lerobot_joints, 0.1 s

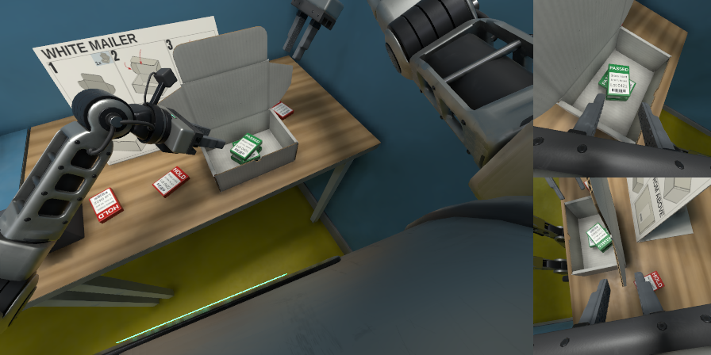R joints 80 25 -38 29 -106 108 -95, 591 -271 1037, -7 50 -86, 99 13 0, 36. L joints 39 22 -45 104 -122 72 -10, 462 -18 947, 24 -65 -72, -91 -42 8, 49. Torso joints 447. Base. Head -20 58. Camera 105 -24 1305, 50 -18 -85, -34 -94 0
{"right_j1.pos": 80.0, "right_j2.pos": 24.7, "right_j3.pos": -38.0, "right_j4.pos": 29.2, "right_j5.pos": -106.0, "right_j6.pos": 107.7, "right_j7.pos": -94.6, "right_grip.pos": 33, "left_j1.pos": 39.4, "left_j2.pos": 22.5, "left_j3.pos": -45.1, "left_j4.pos": 104.3, "left_j5.pos": -121.5, "left_j6.pos": 71.7, "left_j7.pos": -10.0, "left_grip.pos": 44, "t1.pos": 446.8, "forward.pos": 0.0, "left.pos": 0.0, "turn_left.pos": 0.0, "pan.pos": -20.0, "tilt.pos": 58.0}

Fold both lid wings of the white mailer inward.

{"right_j1.pos": 80.0, "right_j2.pos": 24.7, "right_j3.pos": -38.0, "right_j4.pos": 29.2, "right_j5.pos": -106.0, "right_j6.pos": 107.7, "right_j7.pos": -94.6, "right_grip.pos": 33, "left_j1.pos": 34.3, "left_j2.pos": 30.9, "left_j3.pos": -37.6, "left_j4.pos": 106.4, "left_j5.pos": -107.7, "left_j6.pos": 68.1, "left_j7.pos": -23.3, "left_grip.pos": 38, "t1.pos": 446.7, "forward.pos": 0.1, "left.pos": 0.0, "turn_left.pos": 0.0, "pan.pos": -20.0, "tilt.pos": 57.8}
